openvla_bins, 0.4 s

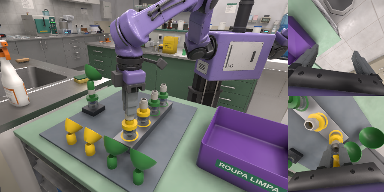R -43 36 450, -5 90 43, 44 41 -80, 20. L 592 -130 514, -4 90 44, 98 -5 20, 94. Base. Camera 371, 4 -90 -44

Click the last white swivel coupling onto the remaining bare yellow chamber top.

129 127 127 128 128 128 0 128 128 128 128 128 128 255 128 128 128
